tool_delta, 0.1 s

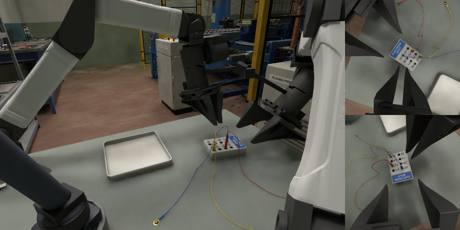R 176 261 438, -58 81 -9, -15 1 99, 75. L 105 239 462, 20 94 -27, -82 1 -58, 16. Camera 313, -2 43 90, 100 4 0

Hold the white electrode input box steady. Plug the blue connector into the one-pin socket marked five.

R508502477497493502499 L493507474502501500500
